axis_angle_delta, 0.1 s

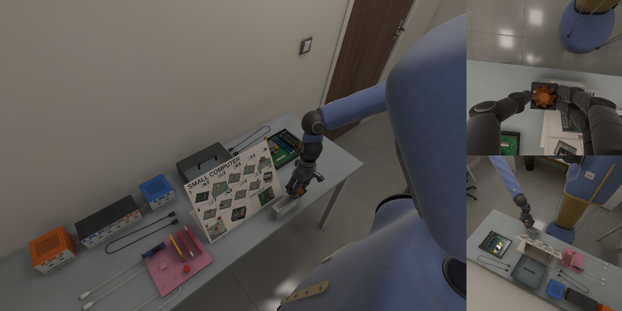R 451 -432 122, -1 1 -100, 3 100 1, 44, tips 0 -34 176, 15 33 178, -15 33 178. Base. Camera 135 196 1065, 52 -42 -74, -65 -76 -3

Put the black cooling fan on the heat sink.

position: 1.9 -5.0 0.0; rotation: -0.80 -0.04 -0.60 0.7; gripper: 2.9; thumb: 0.0 2.4 -0.8; index: 0.0 -1.9 -0.5; middle: 0.0 -2.0 -0.5
base: 0.0 0.0 0.0
